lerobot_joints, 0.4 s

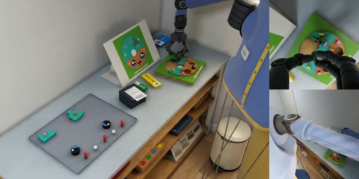R joints 99 128 -116 118 -75 -14 -89, 164 -771 103, 1 -1 -100, -98 20 -1, 8, tips 0 -17 159, 15 14 160, -15 12 160. Torso joints 854. Camera 852 949 1276, -18 -76 -63, -98 22 1
{"j1.pos": 99.1, "j2.pos": 128.2, "j3.pos": -116.0, "j4.pos": 117.9, "j5.pos": -75.3, "j6.pos": -14.5, "j7.pos": -89.3, "grip.pos": 5, "thumb_x.pos": 0.0, "thumb_y.pos": -17.0, "thumb_z.pos": 158.8, "index_x.pos": 15.2, "index_y.pos": 14.0, "index_z.pos": 160.3, "middle_x.pos": -15.2, "middle_y.pos": 12.5, "middle_z.pos": 160.4, "t1.pos": 854.5}

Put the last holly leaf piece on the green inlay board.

{"j1.pos": 96.5, "j2.pos": 127.7, "j3.pos": -119.9, "j4.pos": 114.9, "j5.pos": -68.1, "j6.pos": -15.2, "j7.pos": -93.9, "grip.pos": 0, "thumb_x.pos": 0.0, "thumb_y.pos": -12.1, "thumb_z.pos": 156.0, "index_x.pos": 15.2, "index_y.pos": 9.9, "index_z.pos": 158.4, "middle_x.pos": -15.2, "middle_y.pos": 9.6, "middle_z.pos": 158.8, "t1.pos": 854.3}
